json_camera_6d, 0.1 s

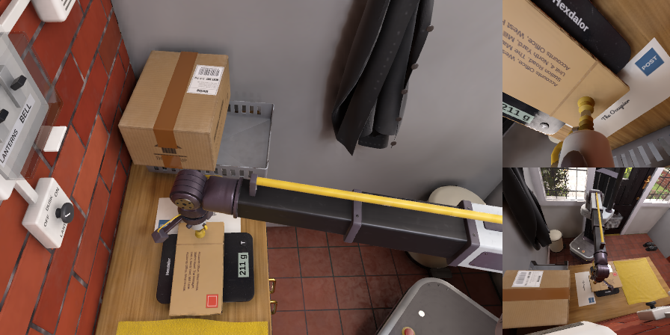R -124 162 904, 0 61 79, -81 -47 36, 40. Camera 1706, 0 -61 -79
{"arm": {"position": [-0.124, 0.162, 0.904], "rotation": [-0.589, 0.643, -0.489, -0.808, -0.466, 0.360], "gripper": 0.040}}

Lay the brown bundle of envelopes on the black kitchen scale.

{"arm": {"position": [-0.125, 0.159, 0.900], "rotation": [-0.590, 0.643, -0.489, -0.807, -0.466, 0.361], "gripper": 0.040}}
